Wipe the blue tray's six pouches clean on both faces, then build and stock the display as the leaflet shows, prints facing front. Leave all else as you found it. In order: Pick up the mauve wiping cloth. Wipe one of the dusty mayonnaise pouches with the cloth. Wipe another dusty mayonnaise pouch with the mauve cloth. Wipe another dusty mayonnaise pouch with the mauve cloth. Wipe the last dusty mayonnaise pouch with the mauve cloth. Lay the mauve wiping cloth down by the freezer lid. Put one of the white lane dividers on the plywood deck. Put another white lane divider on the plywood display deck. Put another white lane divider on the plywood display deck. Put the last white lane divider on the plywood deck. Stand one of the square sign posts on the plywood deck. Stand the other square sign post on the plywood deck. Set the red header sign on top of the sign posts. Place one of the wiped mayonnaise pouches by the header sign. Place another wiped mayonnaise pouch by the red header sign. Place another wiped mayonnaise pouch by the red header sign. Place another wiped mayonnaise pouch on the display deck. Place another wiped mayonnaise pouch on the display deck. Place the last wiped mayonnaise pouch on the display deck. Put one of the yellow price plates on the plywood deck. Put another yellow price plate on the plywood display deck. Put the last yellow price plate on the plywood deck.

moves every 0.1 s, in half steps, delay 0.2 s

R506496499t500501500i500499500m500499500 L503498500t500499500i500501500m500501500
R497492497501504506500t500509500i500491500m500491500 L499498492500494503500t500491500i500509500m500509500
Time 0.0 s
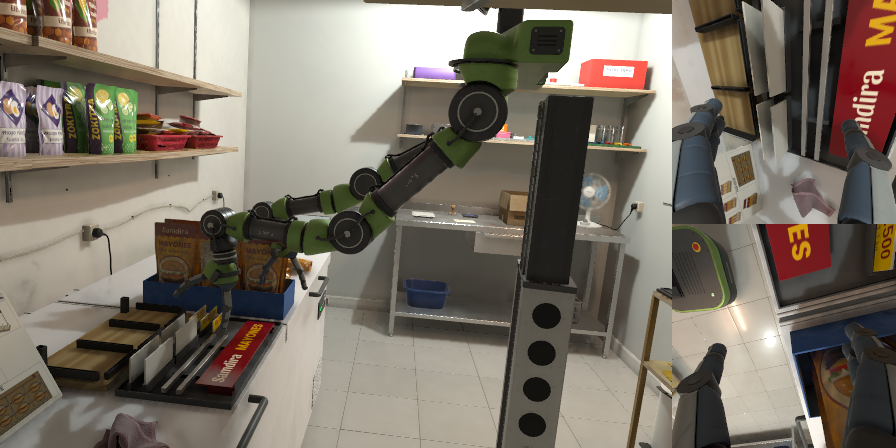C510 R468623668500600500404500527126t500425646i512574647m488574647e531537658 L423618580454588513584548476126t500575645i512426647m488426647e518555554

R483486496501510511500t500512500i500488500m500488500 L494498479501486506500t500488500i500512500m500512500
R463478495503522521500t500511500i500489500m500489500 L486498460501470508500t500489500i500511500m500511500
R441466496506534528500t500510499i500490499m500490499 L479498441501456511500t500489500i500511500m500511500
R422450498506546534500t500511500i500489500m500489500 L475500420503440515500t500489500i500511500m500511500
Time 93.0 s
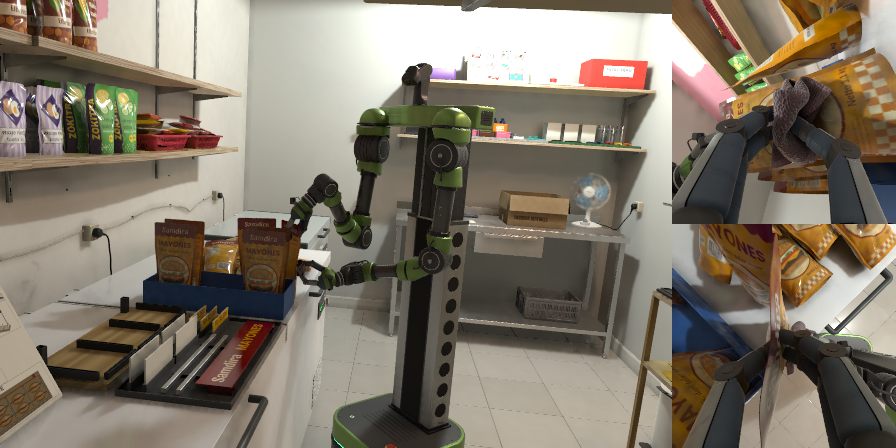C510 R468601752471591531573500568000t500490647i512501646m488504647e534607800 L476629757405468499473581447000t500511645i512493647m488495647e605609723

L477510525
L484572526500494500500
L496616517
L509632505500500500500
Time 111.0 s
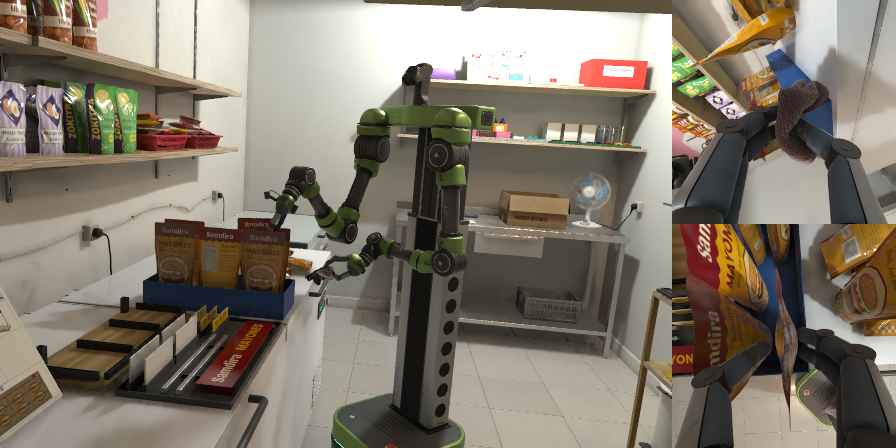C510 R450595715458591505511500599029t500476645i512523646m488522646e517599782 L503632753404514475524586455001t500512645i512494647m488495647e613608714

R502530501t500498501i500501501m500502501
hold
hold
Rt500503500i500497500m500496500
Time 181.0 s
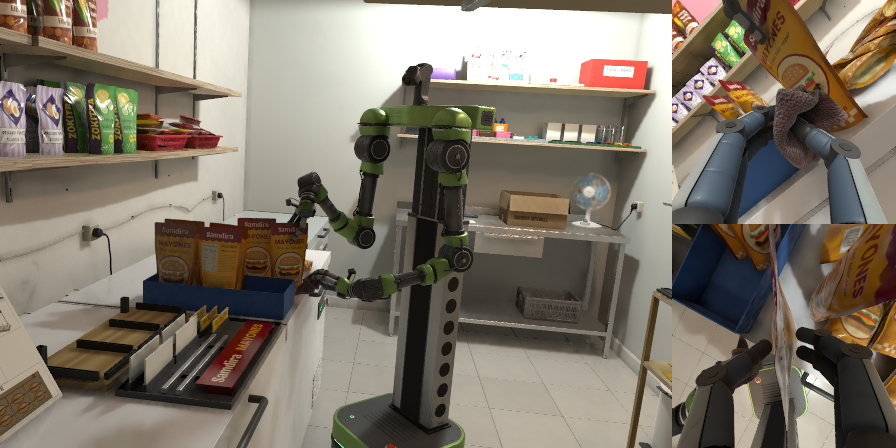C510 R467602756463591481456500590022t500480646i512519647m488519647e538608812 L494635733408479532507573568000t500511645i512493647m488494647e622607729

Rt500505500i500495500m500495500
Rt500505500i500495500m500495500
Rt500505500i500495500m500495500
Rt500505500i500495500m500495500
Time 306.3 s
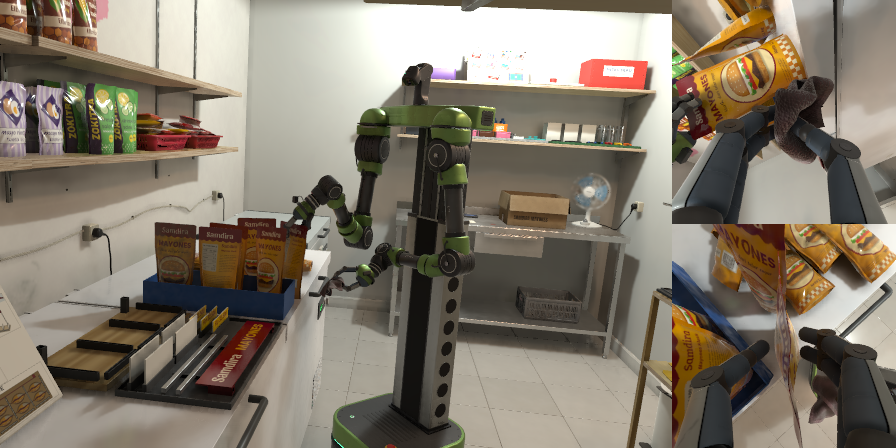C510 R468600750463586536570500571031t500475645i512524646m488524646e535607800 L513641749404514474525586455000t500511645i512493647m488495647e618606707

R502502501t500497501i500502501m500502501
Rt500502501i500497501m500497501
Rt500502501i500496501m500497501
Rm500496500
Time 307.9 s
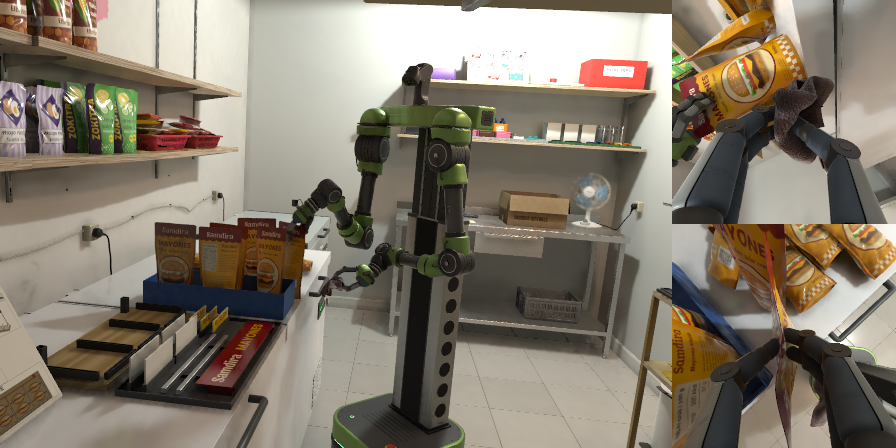C510 R468602749463586537570500571000t500490646i512505648m488508648e535607801 L513641749404514474525586455000t500511645i512493647m488495647e618606707

Rt500510495i500490496m500491496
Rt500518491i500484493m500485493
Rt500524487i500481490m500482490
hold
hold
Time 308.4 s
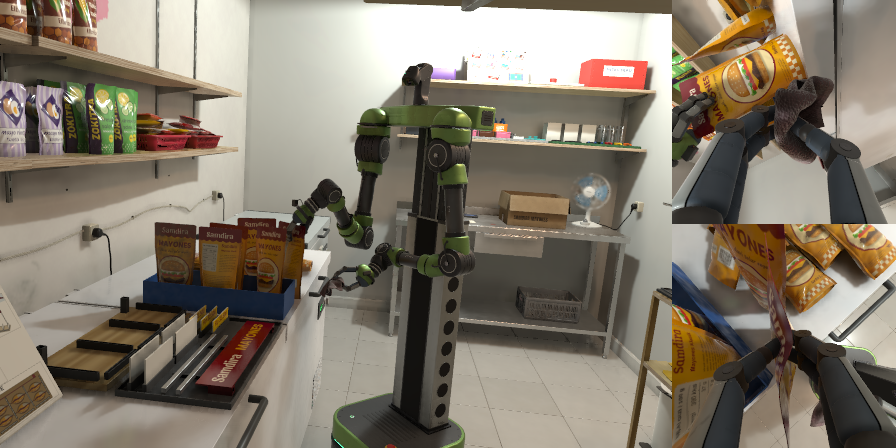C510 R468602749463586537570500571000t500492646i512503648m488505648e535607801 L513641749404514474525586455000t500511645i512493647m488495647e618606707

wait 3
R502496501
hold
hold
R502484501
R502470501
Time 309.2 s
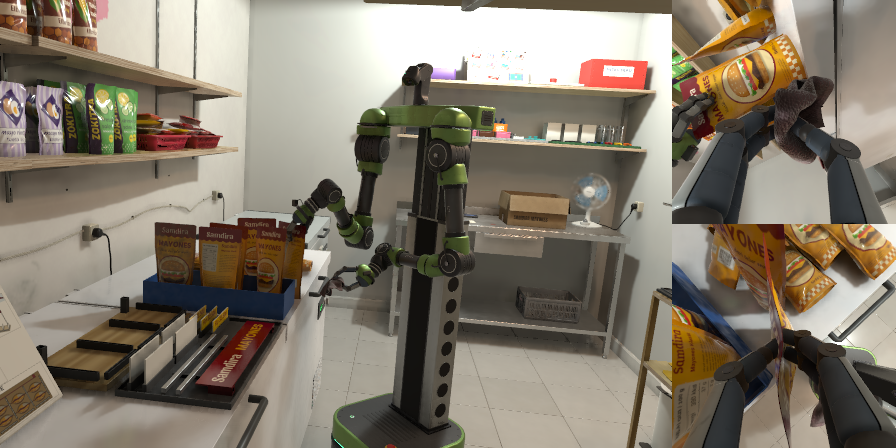C510 R468602750463586537570500571000t500492646i512502647m488505647e535607801 L513641749404514474525586455000t500511645i512493647m488495647e618606707

R503460503
R503458503
R504466501
hold
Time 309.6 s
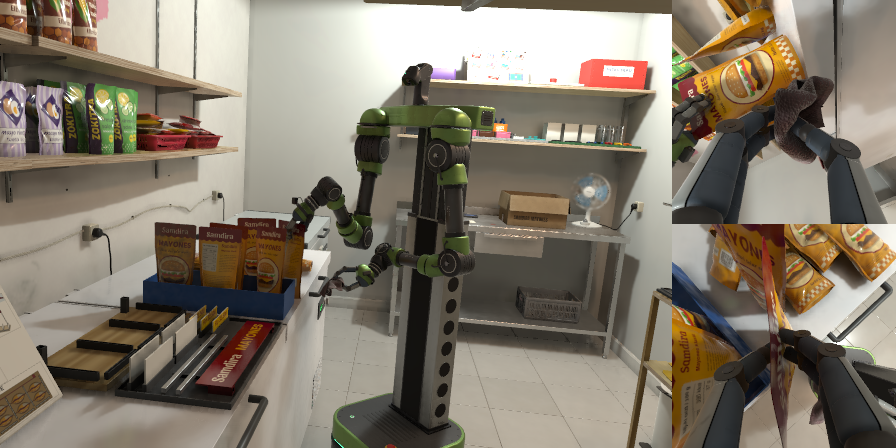C510 R468599750464586537570500571000t500492647i512502647m488505647e534607798 L513641749404514474525586455000t500511645i512493647m488495647e618606707

R506482499
hold
hold
hold
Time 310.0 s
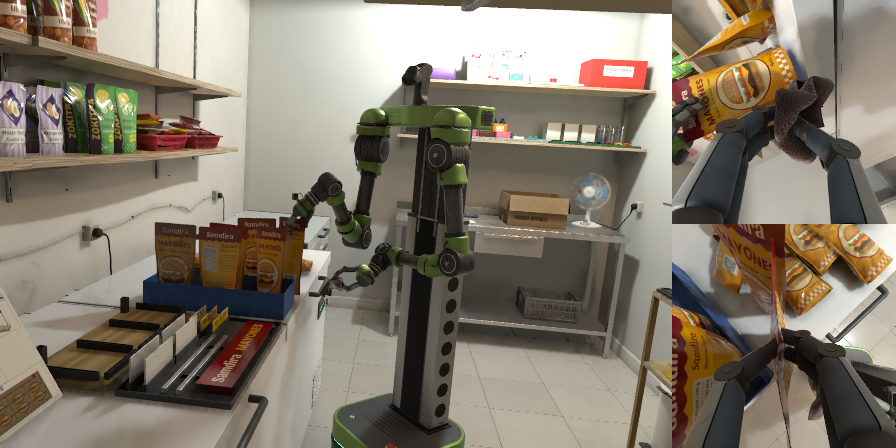C510 R468596750463586537570500571000t500492647i512502647m488505647e533606797 L513641749404514474525586455000t500511645i512493647m488495647e617606707

hold
R508486496
R515476489499498502500
R525444479499492502500
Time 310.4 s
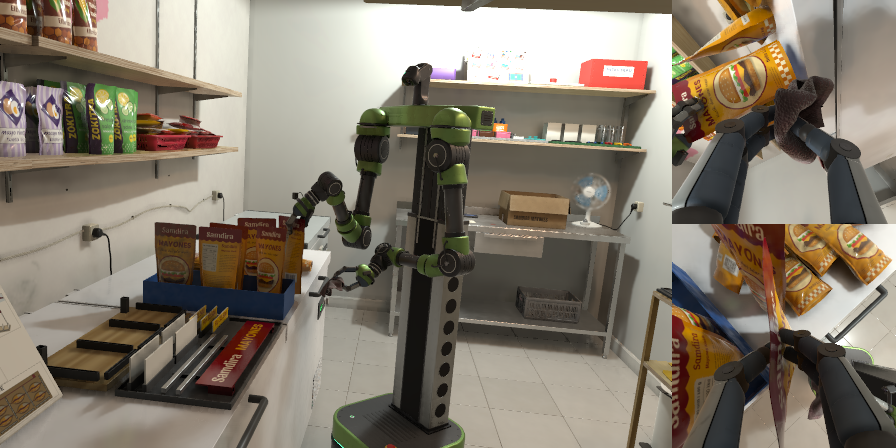C510 R468596750463586537570500571000t500492647i512502647m488505647e533606796 L513641749404514474525586455000t500511645i512493647m488495647e618606707

R533414470500488500500
R544386459498480499500
R552378447498472499500
R560396433500468500500
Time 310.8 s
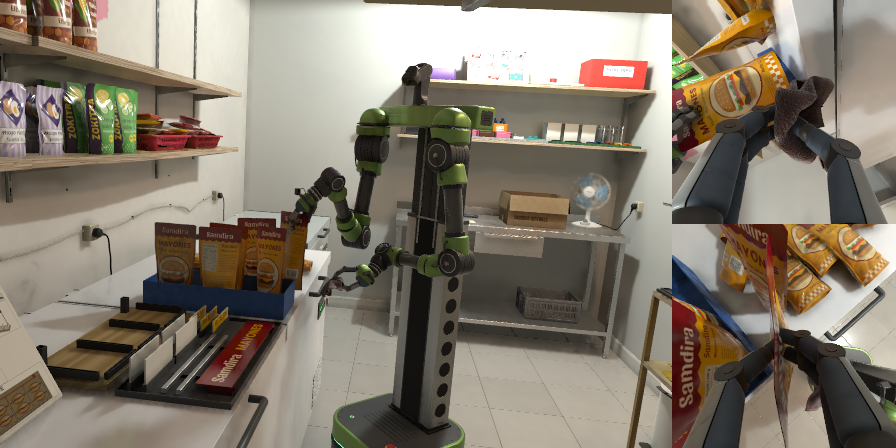C510 R473584745461586534566500575000t500492647i512502647m488505647e530604788 L513641749404514474525586455000t500511645i512493647m488495647e617606707

R562424419500466500500
R561456407500466500500
R553476398500468500500
R541488391498468499500
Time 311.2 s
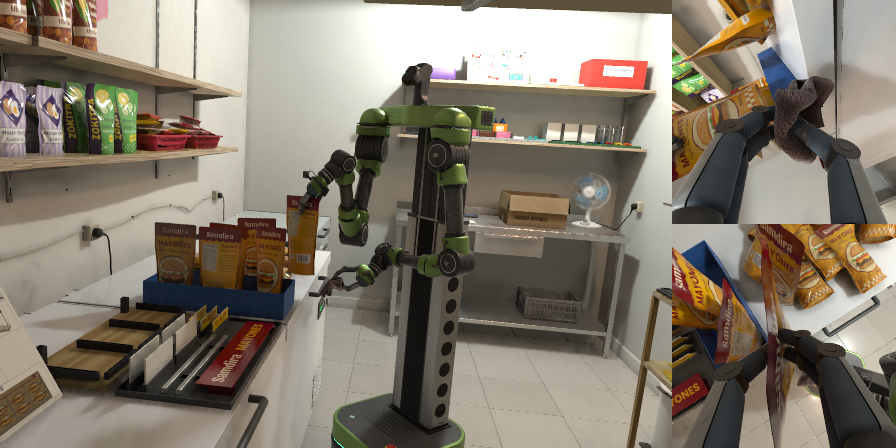C510 R481572734456585528553500585000t500492647i512502647m488505647e530598774 L513641749404514474525586455000t500511645i512493647m488495647e617606707

R526492387497470500500
R508494387497470500500
R491494391497472500500
R469492402498474499500
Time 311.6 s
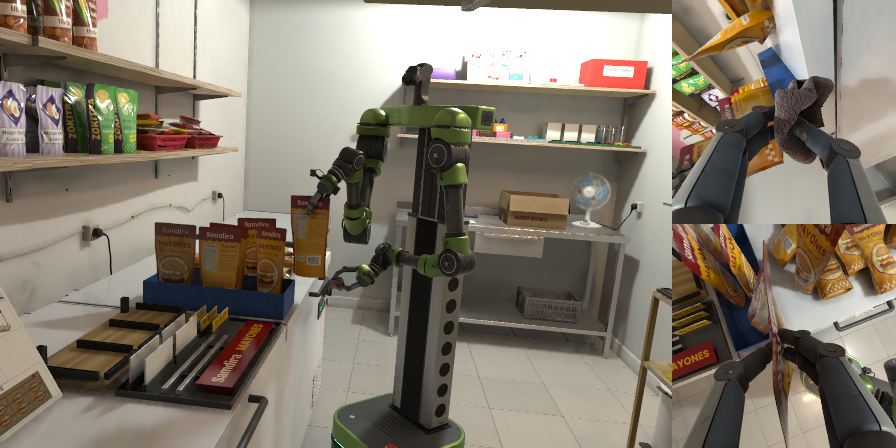C510 R486570716452585520537499593000t500492647i512502647m488504647e531594766 L513641749404514474525586455000t500511645i512493647m488495647e617606707

R451492415497478497500
R431492436497478497500
R417492453497480497500
R406492472497482497500
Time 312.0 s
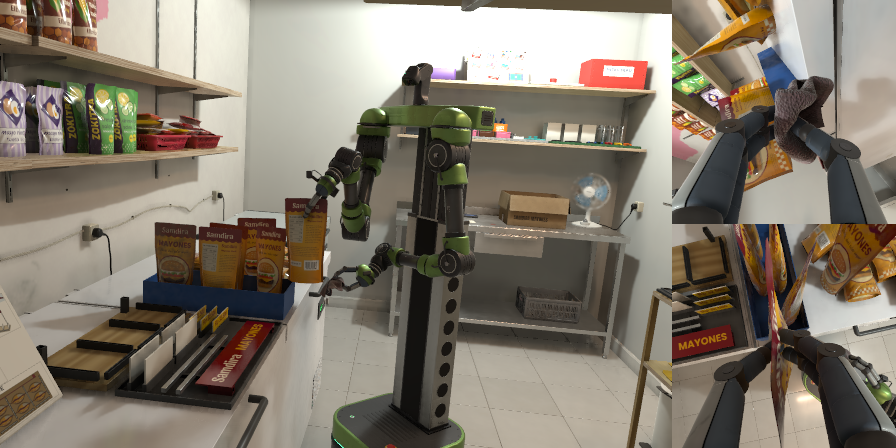C510 R481571699450586513523499597000t500491647i512502647m488504647e527589760 L513641749404514474525586455000t500511645i512493647m488495647e617606707

R403492485497486497500
R408490499
R418490508
R434490511497498500500
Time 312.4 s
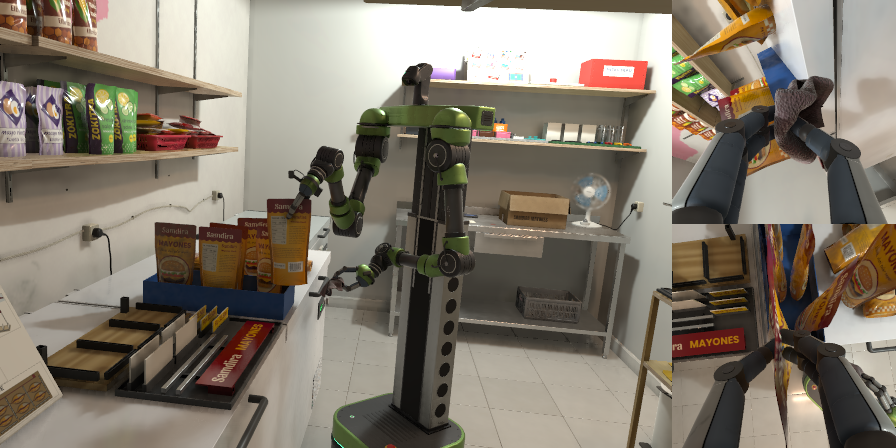C510 R466571693451587508513499599000t500491647i512502647m488504647e518586759 L513641749404514474525586455000t500511645i512493647m488495647e617606707

R449498512
R464534509498500499500
R478574508
R491596505498500496500
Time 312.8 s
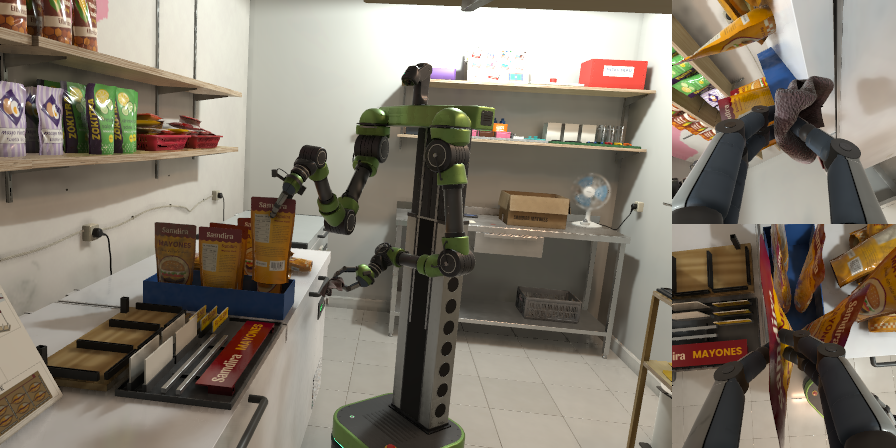C510 R454571694451587506512499599000t500491647i512501646m488504647e513585761 L513641749404514474525586455000t500511645i512493647m488495647e617606707

R499594504
R502572504
R503548503
R503522503
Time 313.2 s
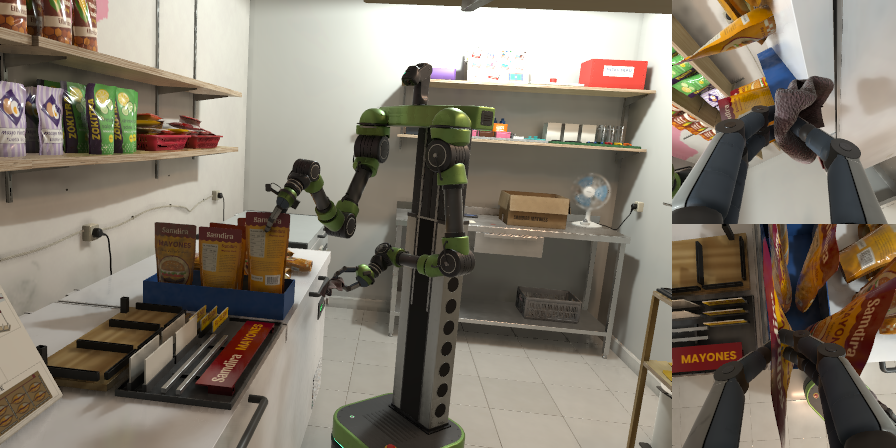C510 R452587695453588506512500599000t500491647i512501646m488504647e516591768 L513641749404514474525586455000t500511645i512493647m488495647e617606707

hold
hold
hold
hold
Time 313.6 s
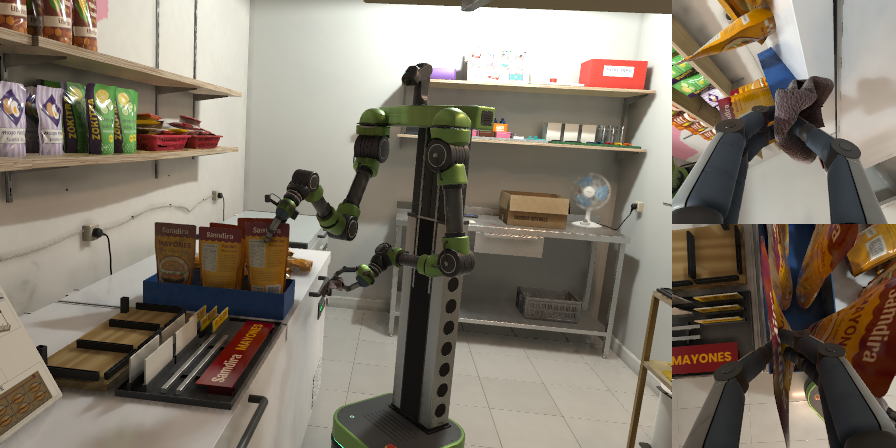C510 R452592695453588506512500599000t500491647i512501646m488504647e517593770 L513641749404514474525586455000t500511645i512493647m488495647e617606707

hold
hold
hold
hold
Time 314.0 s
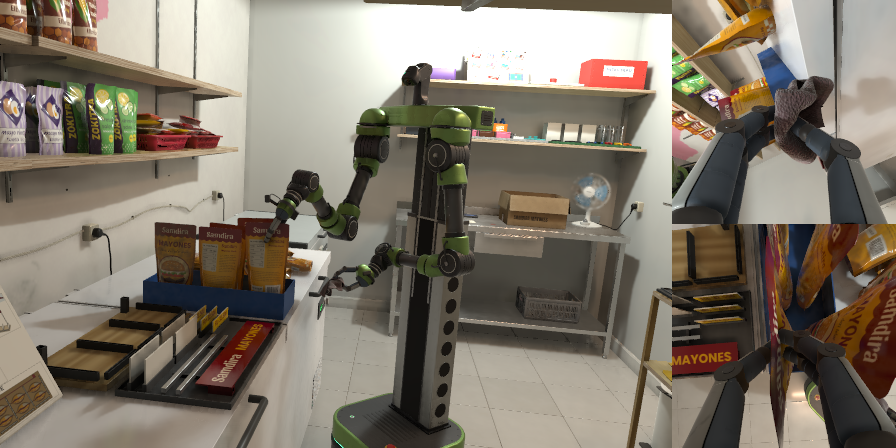C510 R452593695453588506512500599000t500491647i512501646m488504647e517593770 L513641749404514474525586455000t500511645i512493647m488495647e617606707

hold
hold
hold
hold
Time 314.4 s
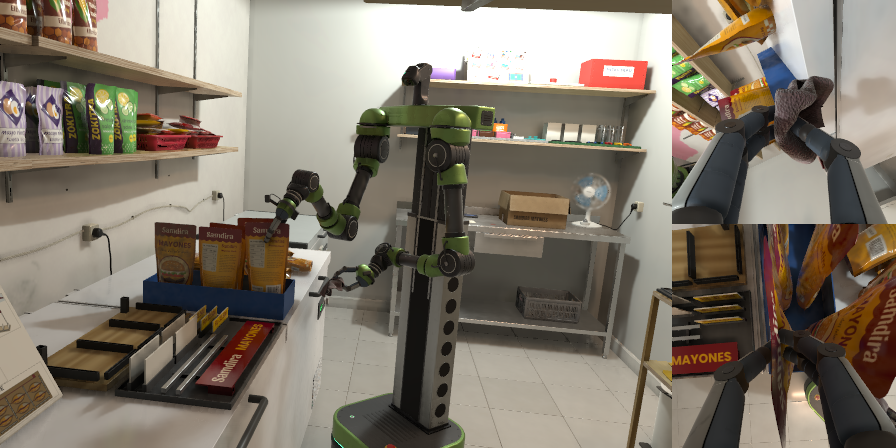C510 R452592695453588506512500599000t500491647i512501646m488504647e517593770 L513641749404514474525586455000t500511645i512493647m488495647e617606707

hold
hold
hold
hold
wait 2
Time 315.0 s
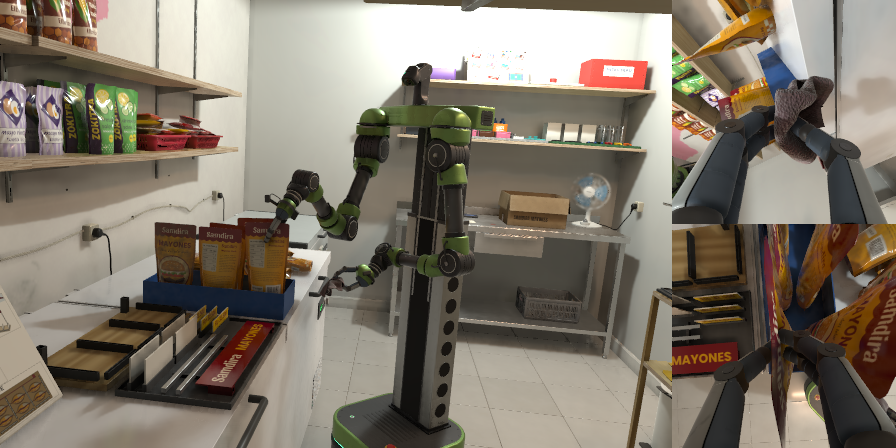C510 R452592695453588506512500599000t500491647i512501646m488504647e517593770 L513641749404514474525586455000t500511645i512493647m488495647e617606707

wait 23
R505502504
R505512504
R505520504
R503520503
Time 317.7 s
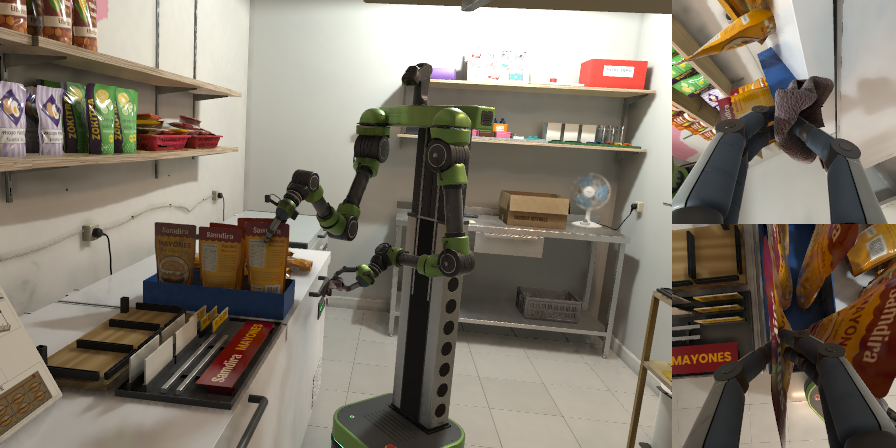C510 R452593695453588506512500599000t500491647i512501646m488504647e517593770 L513641749404514474525586455000t500511645i512493647m488495647e617606707

R503520503
R503518505
R505512504
R503502503
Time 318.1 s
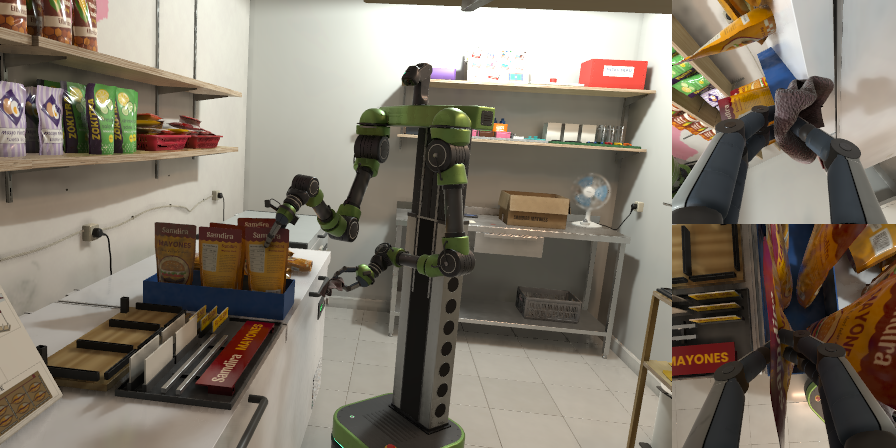C510 R452598695453588506512500599000t500491647i512501646m488504647e518594772 L513641749404514474525586455000t500511645i512493647m488495647e617606707

hold
R503494503
hold
hold
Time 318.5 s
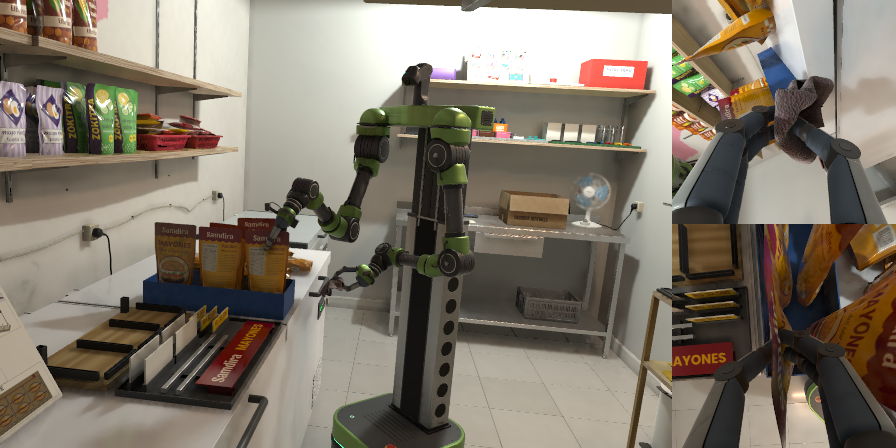C510 R452600695453588506512500599000t500491647i512500646m488504647e518595773 L513641749404514474525586455000t500511645i512493647m488495647e617606707

hold
R500500503i500485492
Rt500514491i500495496m500493495
R503498503500500500500t500495497i500514501m500511499
R503496503t500485498i500521501m500524499
Rt500478500i500527501m500523500
Rt500481500i500522500m500519500
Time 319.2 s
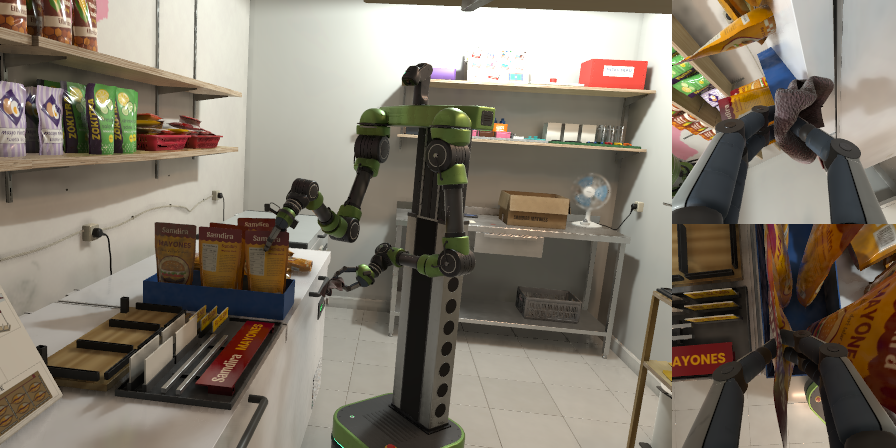C510 R452600695453588506512500599008t500486645i512510646m488513646e518595773 L513641749404514474525586455000t500511645i512493647m488495647e617606707

Rt500490500i500512500m500508500
Rt500498500i500504500
hold
R501498496
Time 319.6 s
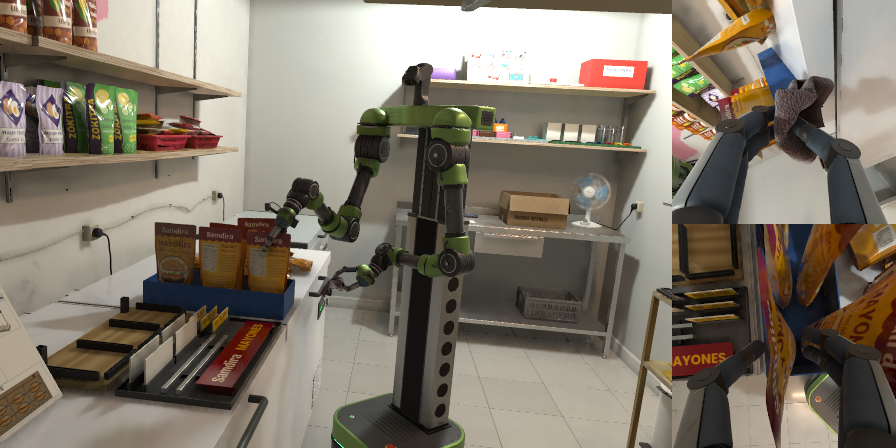C510 R452600695453588506512500599043t500469645i512529646m488529646e518595773 L513641749404514474525586455000t500511645i512493647m488495647e617606707

R499498492
R498498490
hold
hold
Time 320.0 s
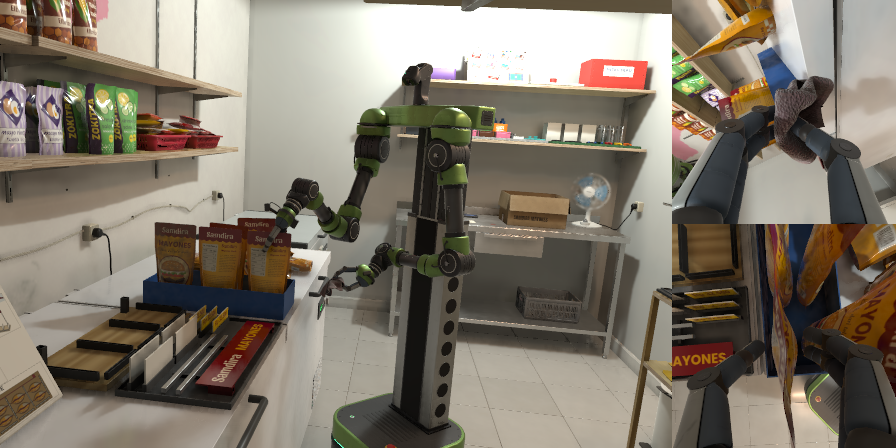C510 R452600694453588506512500599042t500470646i512529646m488529646e518594772 L513641749404514474525586455000t500511645i512493647m488495647e617606707

R502498501
hold
hold
hold
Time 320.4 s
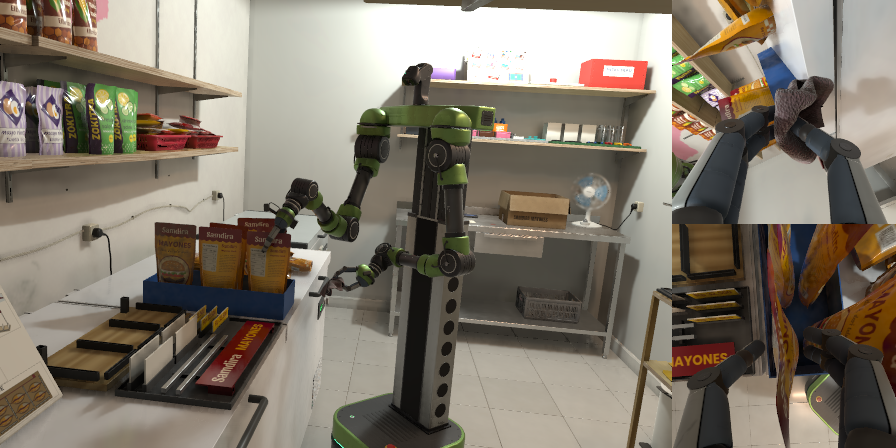C510 R451600693453588506512500599042t500470646i512529646m488529646e518594772 L513641749404514474525586455000t500511645i512493647m488495647e617606707

hold
hold
hold
hold
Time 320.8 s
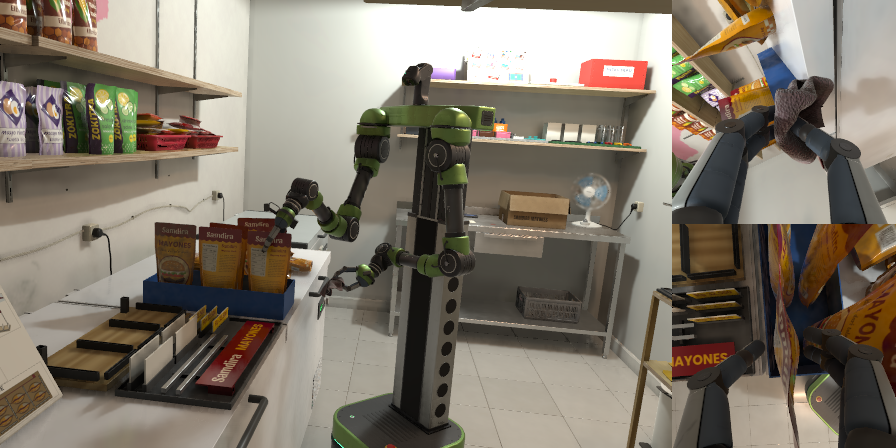C510 R451600693453588506512500599042t500470646i512529646m488529646e518594772 L513641749404514474525586455000t500511645i512493647m488495647e617606707

R509472502500500497500
R514444501
R523410498498500496500
R527392499499500494500t500502500i500498500m500498500
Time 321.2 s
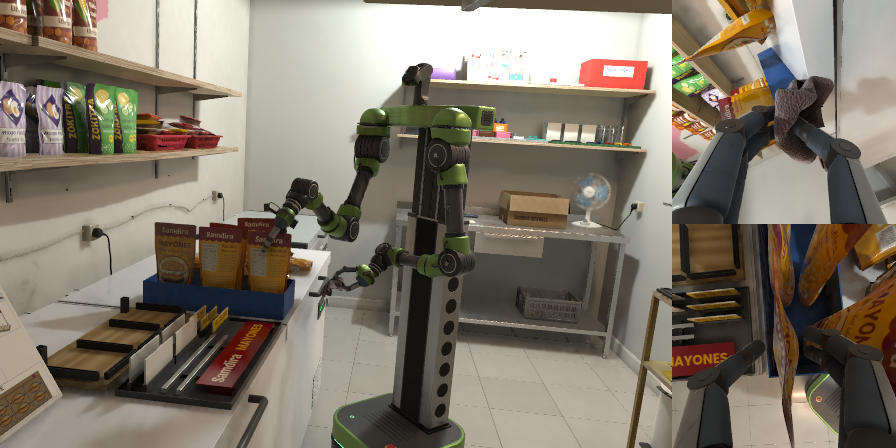C510 R452598694454588506512500599042t500470646i512529646m488529646e517593770 L513641749404514474525586455000t500511645i512493647m488495647e617606707

R524380499499500494500t500504499
R510382500499500494500t500502500m500498500
R466410506497500495500t500504499i500498500m500498500
R418444515495500496500t500499500i500499500m500499500
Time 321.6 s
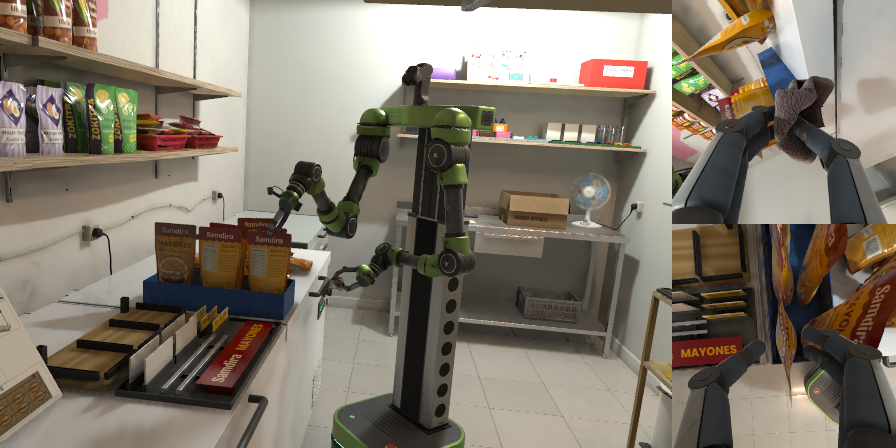C510 R455580693456590505512500599038t500472645i512528646m488528646e513587762 L513641749404514474525586455000t500511645i512493647m488495647e617606707

R381476521494500498500
R364490523494500501500
R359496524493500502500
R362498523493500502500
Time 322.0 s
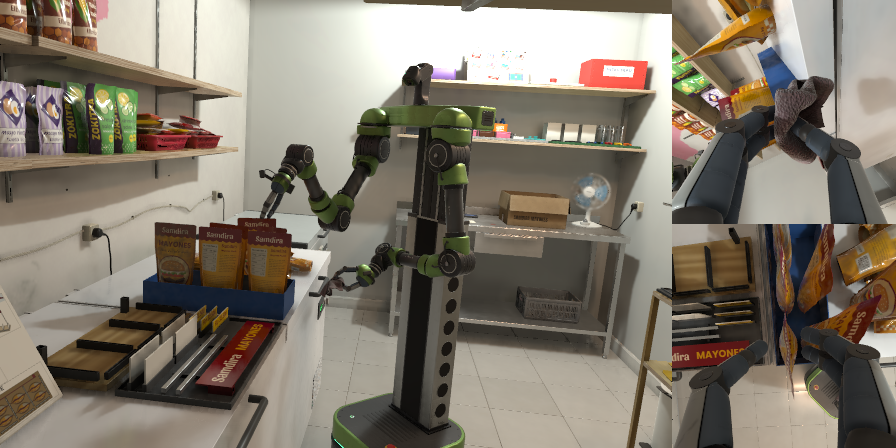C510 R442571695458591503512502599037t500472645i512527646m488527646e503580761 L513641749404514474525586455000t500511645i512493647m488495647e617606707

R362498523493500502500
R363500522493500502500
R362500523493500502500
R362500523493500502500
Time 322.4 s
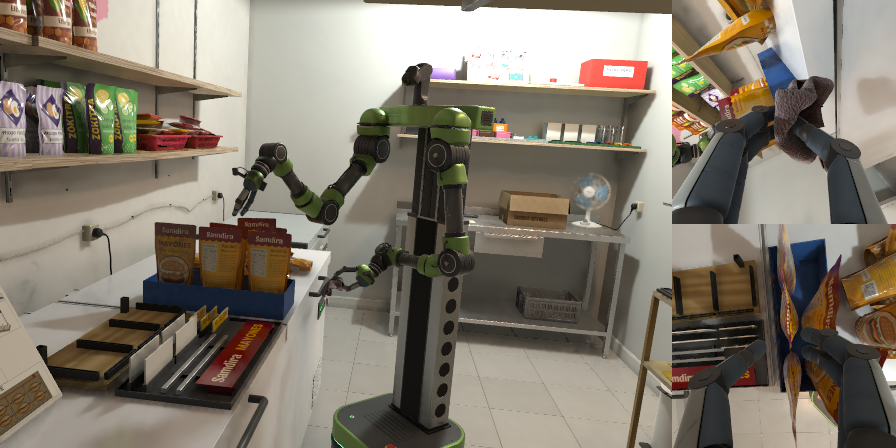C510 R419571698458591500512505599038t500472645i512527646m488527646e491574764 L513641749404514474525586455000t500511645i512493647m488495647e617606707

R362500523493500502500
R360500522493500502500
R363498522493500502500
R368498521493500502500
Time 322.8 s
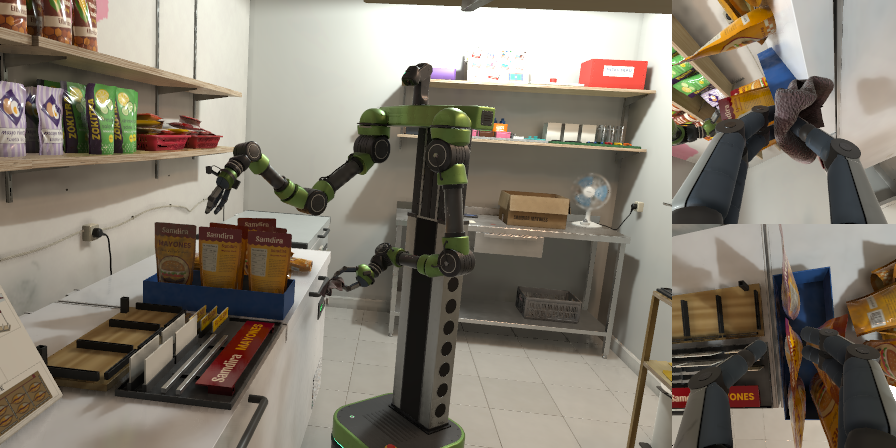C510 R395572701457590497512509599038t500472645i512527646m488527646e479564767 L513641749404514474525586455000t500511645i512493647m488495647e617606707

R389498518493500502500
R415498515493500502500
R450498508
hold
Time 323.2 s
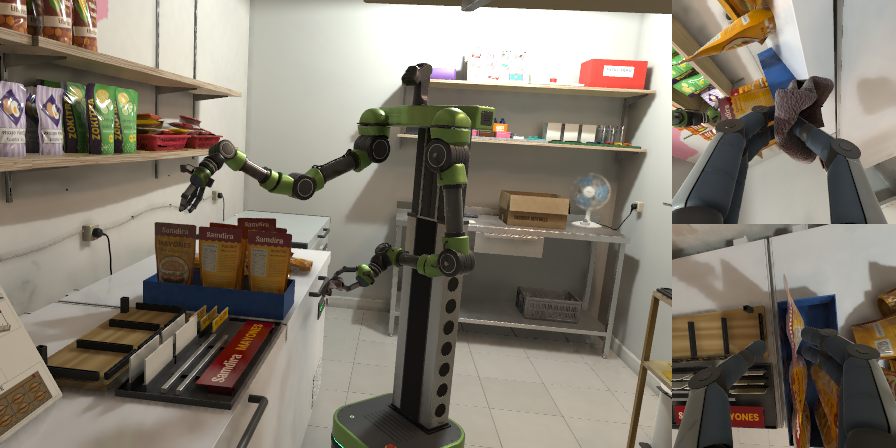C510 R374572704457590494512512598038t500472645i512527646m488527646e469549769 L513641749404514474525586455000t500511645i512493647m488495647e617606707

hold
hold
hold
hold
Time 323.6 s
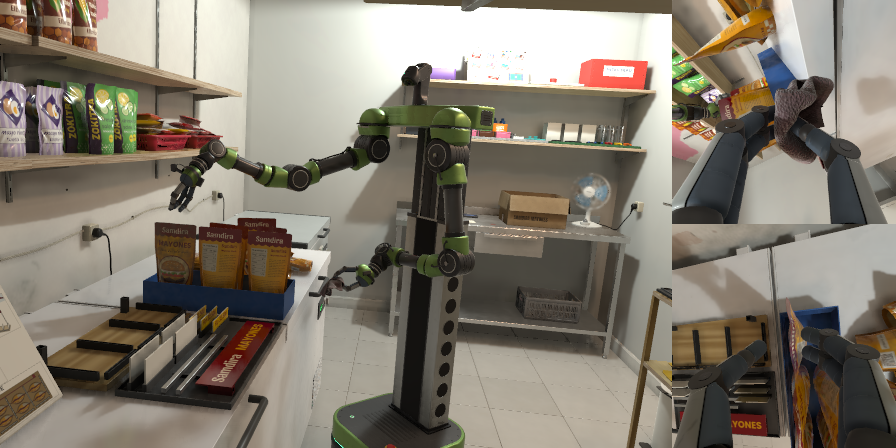C510 R369572705457590493512514598038t500472645i512527646m488527646e467546770 L513641749404514474525586455000t500511645i512493647m488495647e617606707

hold
R504520501
R504544501
R506572502
R506584502t500503500i500497500m500496500
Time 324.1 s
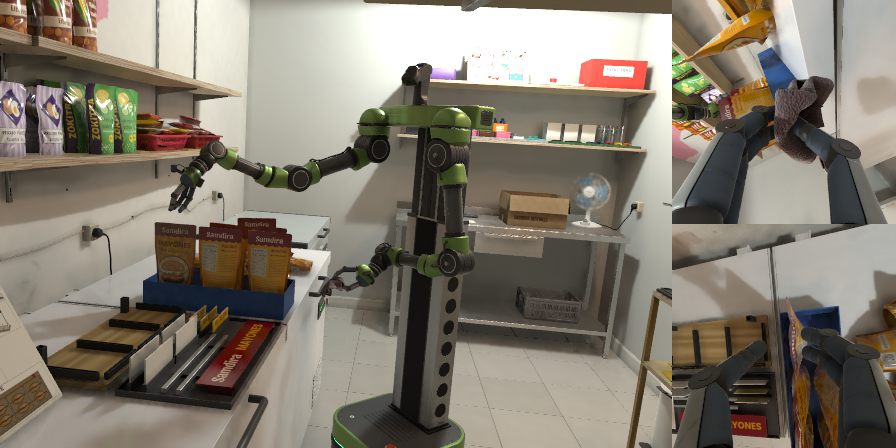C510 R369576705457590493512514598038t500472645i512527646m488527646e468547770 L513641749404514474525586455000t500511645i512493647m488495647e617606707

R506586502t500502500i500498500m500498500
R506580502t500509498i500493499m500493499
R504568501t500501500i500499500m500499500
R504560501t500508498i500494499m500494499
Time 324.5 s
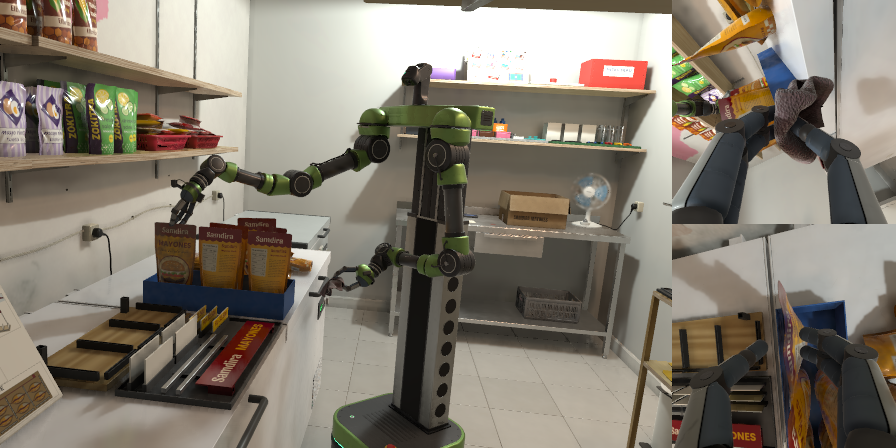C510 R369591705457590493512514598029t500477644i512523646m488523646e470552771 L513641749404514474525586455000t500511645i512493647m488495647e617606707

R504552501t500498501i500501500m500501500
R504546501t500503500i500497500m500497500
R503530503t500497502i500502501m500502501
Rt500498501
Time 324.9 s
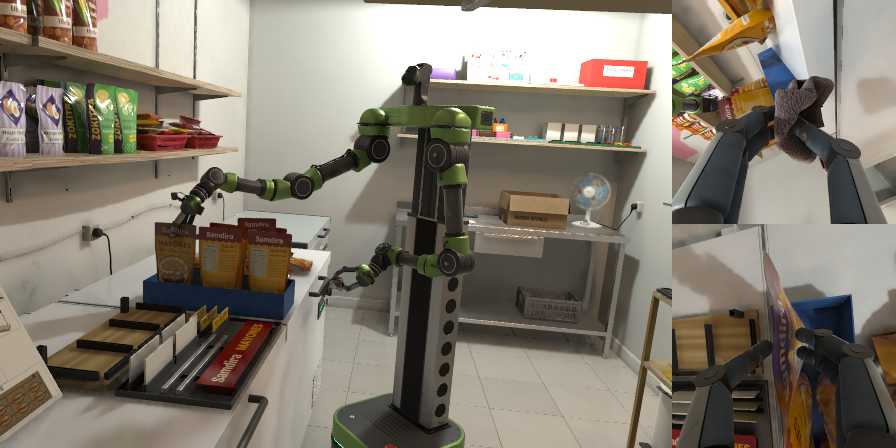C510 R370599705457590493512514598026t500478644i512521646m488521646e470554771 L513641749404514474525586455000t500511645i512493647m488495647e617606707

hold
Rt500504500i500496500m500496500
R504498501m500495500
Rt500505500i500495500m500495500
